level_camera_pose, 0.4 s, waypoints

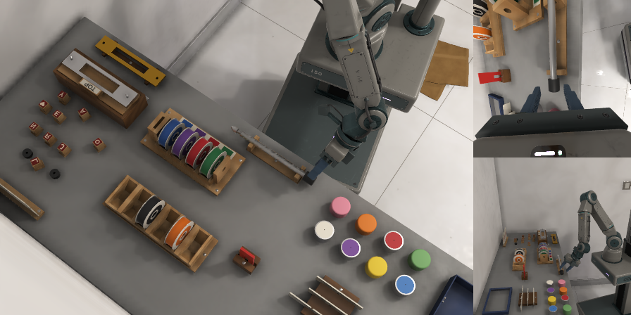R 219 1367 527, -47 82 -32, 45 54 71, 46. Camera 1437, 1 93 38, 100 -1 0
R555842382453582468545554571046

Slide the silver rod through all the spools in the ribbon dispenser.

R557842382453583469549554569046
